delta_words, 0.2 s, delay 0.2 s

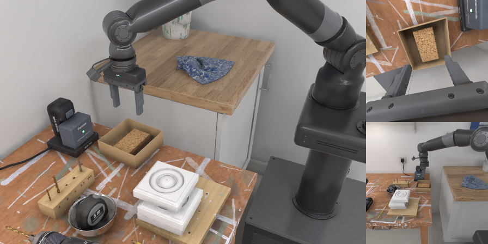R -156 493 784, -1 100 0, -87 0 50, 71. Camera 647, 0 57 82, 100 0 0

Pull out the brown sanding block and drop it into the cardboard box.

done
